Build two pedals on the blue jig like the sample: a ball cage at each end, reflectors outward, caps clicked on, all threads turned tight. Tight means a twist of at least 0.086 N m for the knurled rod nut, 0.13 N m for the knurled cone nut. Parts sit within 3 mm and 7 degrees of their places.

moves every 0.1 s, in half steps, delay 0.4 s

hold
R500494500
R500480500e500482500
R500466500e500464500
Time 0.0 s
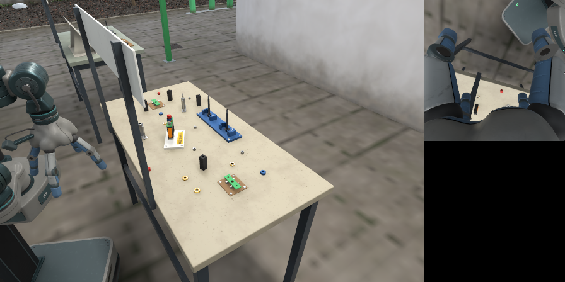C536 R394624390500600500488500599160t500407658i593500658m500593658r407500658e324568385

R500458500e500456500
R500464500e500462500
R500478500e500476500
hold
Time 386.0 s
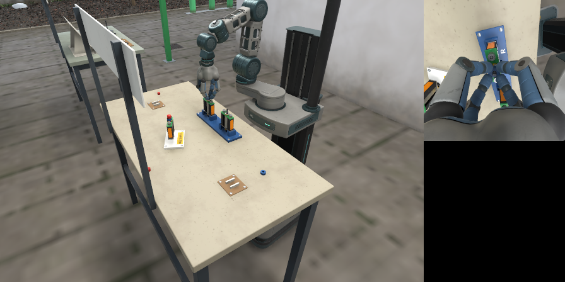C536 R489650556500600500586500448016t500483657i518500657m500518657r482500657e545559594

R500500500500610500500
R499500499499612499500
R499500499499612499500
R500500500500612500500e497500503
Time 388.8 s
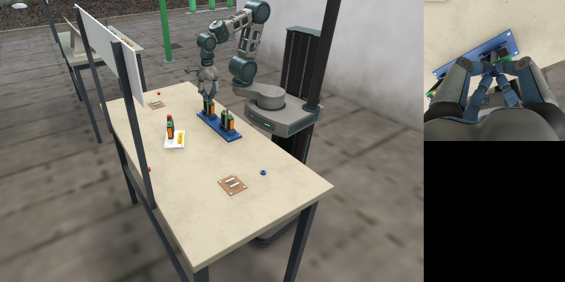C536 R489650556500600500565500576016t500483657i518500657m500518657r483500657e547561591

R500500500500396500500t500499500
R500500500500392500500i501500501r499500501
R500500500500390500500t500499501i501500501r499500501
R500500500500390500500m500501501
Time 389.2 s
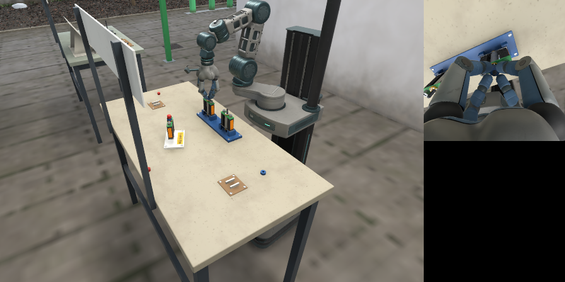C536 R489649556500600500545500589019t500481657i519500657m500519657r481500657e547560592

R500500500500392500500i501500500m500501500r499500500
R500500500500392500500
R500500500500390500500
R500500500500390500500
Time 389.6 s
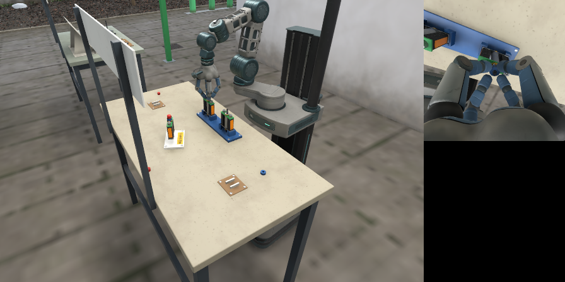C536 R489649556500600500477500597021t500480657i520500657m500520657r480500657e546560593

R500500500500392500500
R500500500500392500500
R500500500500392500500
R500500500500390500500
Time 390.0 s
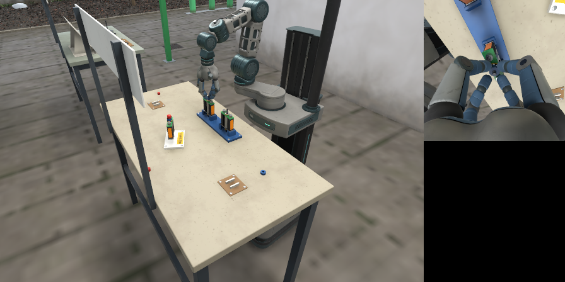C536 R489649556500600500413500550022t500479658i521500657m500521657r479500657e546560593

R500500500500390500500
R500500500500392500500
R500500500500392500500
R500500500500390500500
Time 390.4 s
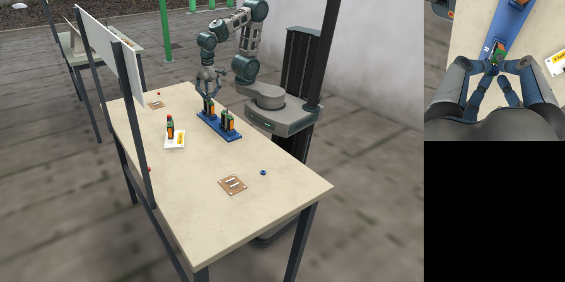C536 R489649556500600500404500472022t500479658i521500657m500521657r479500657e545559594

R500500500501390501500
R500500500501392501500
R500498500500392500500
R500498500501392499500
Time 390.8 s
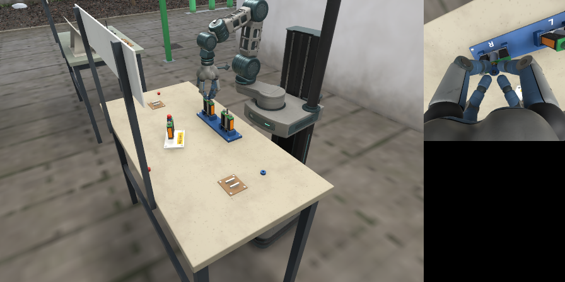C536 R489649556500600499464499407022t500479658i521500657m500521657r479500657e545559594

R500500500500390500500
R500502500500390500500
R500500500500392500500
R501500499500392500500
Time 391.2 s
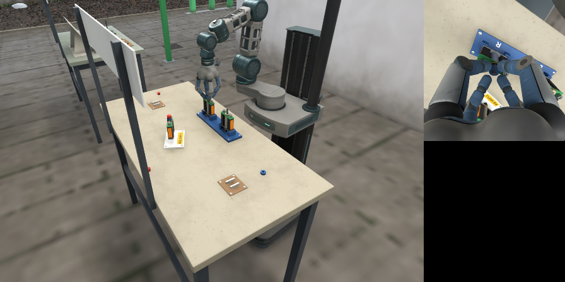C536 R489649556500600500534500406022t500479658i521500657m500521657r479500657e545559594

R501500499500390500500
R500500500499398501500
R499500501499436501500
hold
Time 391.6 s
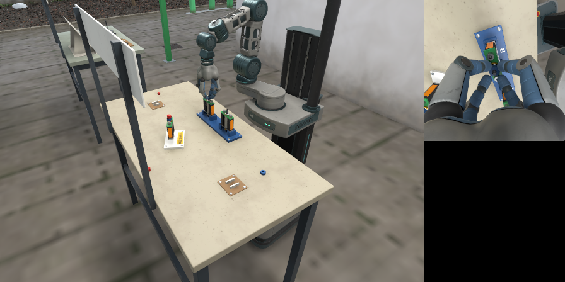C536 R489649556500600500592500460022t500479658i521500657m500521657r479500657e545559594

hold
hold
Rt500506499i495500500m500496500r505500500
hold
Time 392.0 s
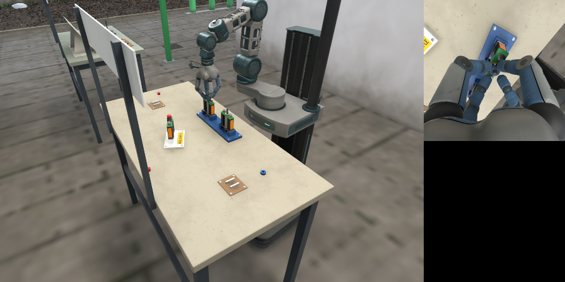C536 R489649556500600500596500526022t500479658i521500657m500521657r479500657e545559594

Rt500506500m500496500r505500500
R500500500500502500500t500499500m500496500r505500500
Rt500501499i498500499m500499499r502500499
R500500500500510500500t500505497i491500496m500493496r508500496
R500500500500546500500
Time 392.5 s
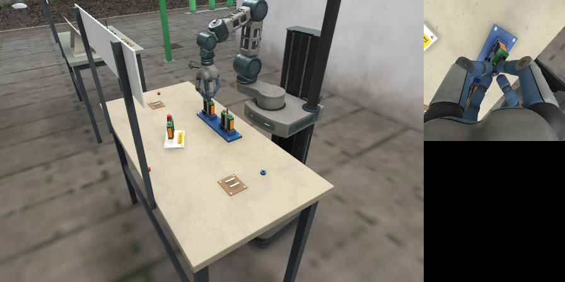C536 R489649556500600499596500527015t500484657i518500658m500518657r483500658e545559595

R500500500501586499500
R500502500501606499500m500496499r505500498
R501502499500608500500t500503499i495500497m500496498r505500497e496498504
R503502500500608500500i494500497m500495498r506500497
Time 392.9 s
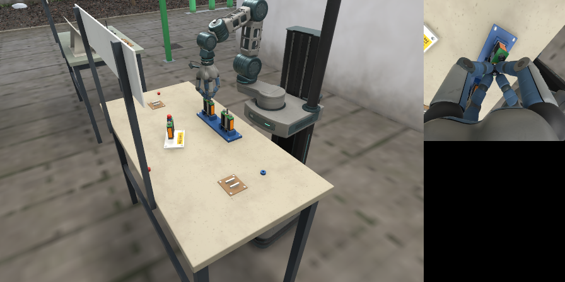C536 R489649556500600499597500524013t500485657i517500657m500516657r484500657e545559595

R503502500500610500500t500504498i493500496m500493497r507500496
R499502499500610500500t500505497i493500496r509500495
R500502500500608500500t500506497i492500496m500492496r510500495
R500502500500608500500i491500495m500491495r511500494
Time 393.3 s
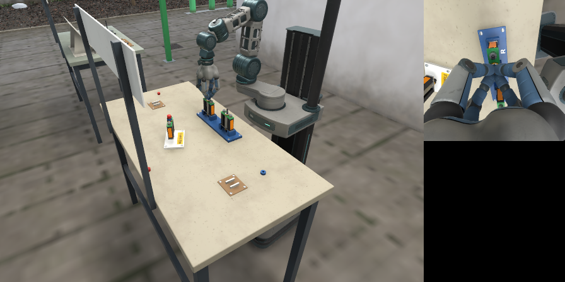C536 R489649556500600500589500455005t500488655i512500655m500512655r489500655e545559595

R500502500500610500500t500507496i489500494m500489494
R500502500500610500500t500508496i488500493m500488493r513500493
R500502500499610499500t500509495i487500492m500487492r514500492
R500502500499608499500i485500492m500486492r515500491
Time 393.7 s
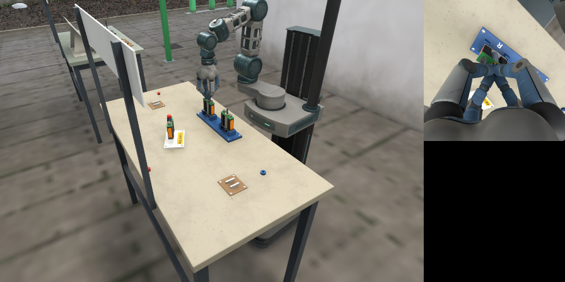C536 R489649556500600500520500402004t500488655i511500655m500511655r489500655e545559595

R500502500500608500500
R500502500500610500500
R500502500500610500500
R500502500500610500500e496498501
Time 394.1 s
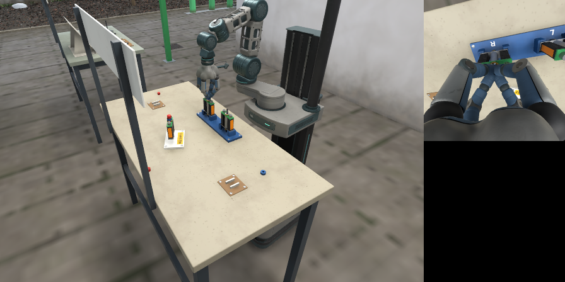C536 R489649556500600500442500419004t500489655i511500655m500511655r489500655e545559594

R500502500500608500500
R500502500500608500500
R500502500500610500500
R500502500500610500500
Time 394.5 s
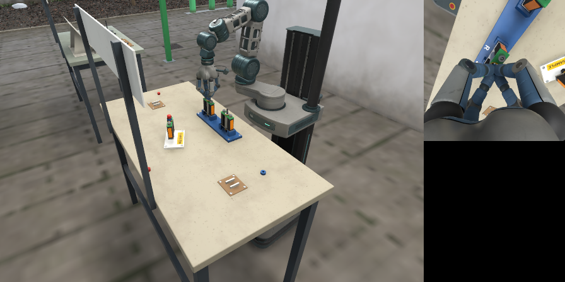C536 R489649556500600500401500486004t500489655i511500655m500511655r489500655e545559594

R500502500500608500500
R500502500500608500500
R500502500500610500500
R500502500500610500500
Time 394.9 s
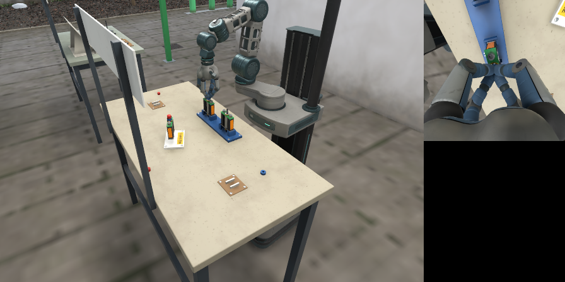C536 R489649556500600500416500554004t500489655i511500655m500511655r489500655e545559594

R500502500500610500500e500500500
R500502500500610500500
R500502500500602500500
R500502500500564500500
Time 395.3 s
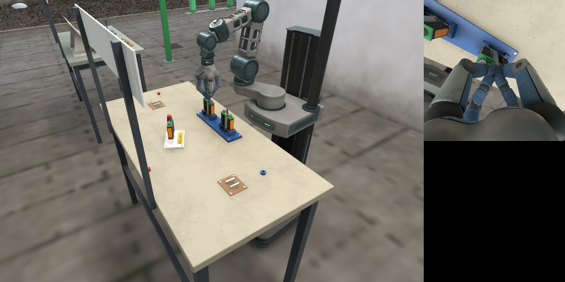C536 R489649556500600500481500598004t500489655i511500655m500511655r489500655e546560593

hold
hold
R500502500500500500500
hold
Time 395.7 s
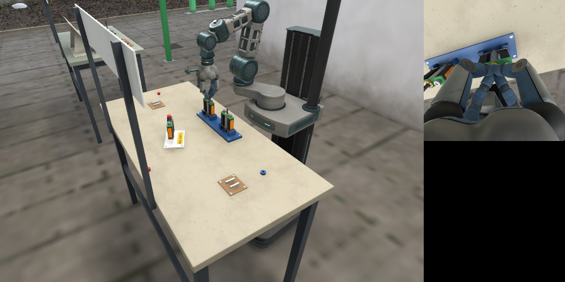C536 R489649556500600500562500579004t500489655i511500655m500511655r489500655e547561592

hold
Ri485500491m500486491
R500504500500498500500t500505497i491500494m500491495r510500494
Rt500497500i501500499m500501499r499500499
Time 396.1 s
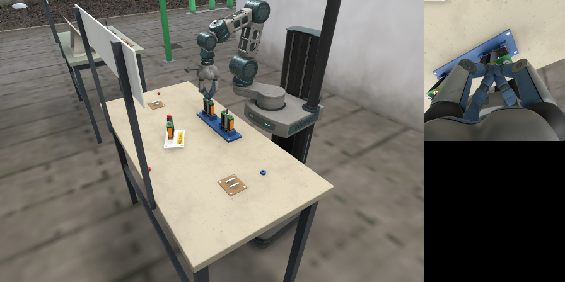C536 R489649556500600500565500576004t500489655i511500655m500511655r489500655e547561592

R500504500500490500500t500491502i509500502m500509502r491500502
R500502500500452500500t500490503i510500503m500510503r490500503
R500502500500412500500t500490503i510500503m500510503r489500503
R499500499500394500500i505500502m500504502r495500502
R499500499499390499500t500499500
R500500500499390499500t500502500r501500500
R500500500500390500500i499500500
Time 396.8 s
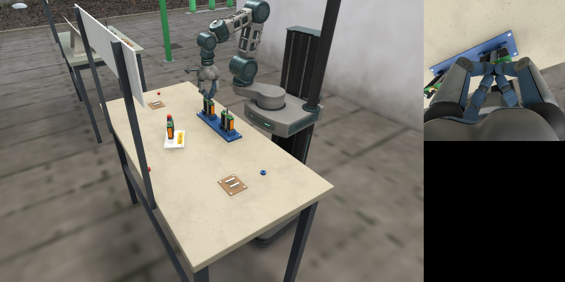C536 R489649556500600500554500584016t500482657i517500656m500517656r483500656e547561592

R500500500500390500500
R500500500500392500500
R500500500500392500500
R500500500500390500500
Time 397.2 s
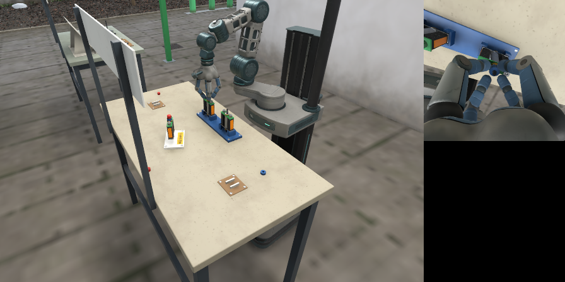C536 R489650556500600500476500597024t500478658i522500658m500521658r478500658e546560593

R500500500500390500500
R500500500500392500500
R500500500500392500500
R500500500500390500500
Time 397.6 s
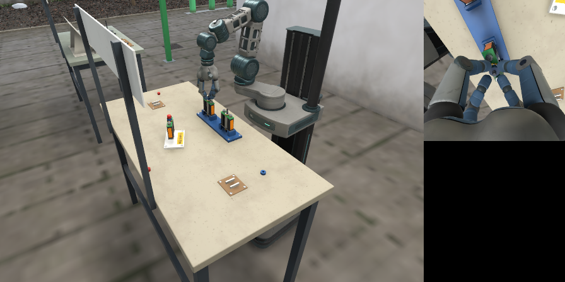C536 R489649556500600500413500549023t500479658i521500658m500521658r479500658e546560593

R500500500500390500500
R500500500500390500500
R500500500500392500500
R500500500500392500500
